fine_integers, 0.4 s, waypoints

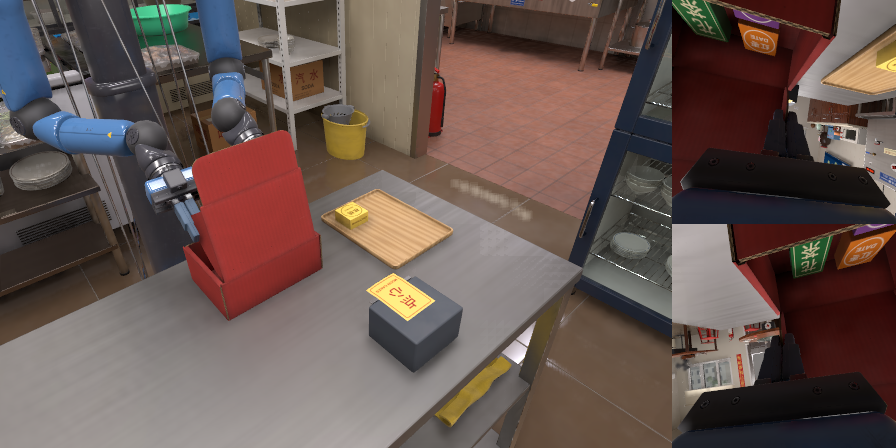R 517 -105 158, 85 -4 -52, 6 100 1, 6. L 518 94 159, 85 4 -52, -5 100 -1, 6. Base. Camera 1197 -325 635, -64 51 -58, 64 77 -3
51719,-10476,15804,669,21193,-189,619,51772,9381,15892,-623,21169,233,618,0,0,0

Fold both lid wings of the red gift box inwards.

50498,-10509,14235,600,19376,-165,0,50638,9383,14282,-596,19385,165,32,-2,13,1
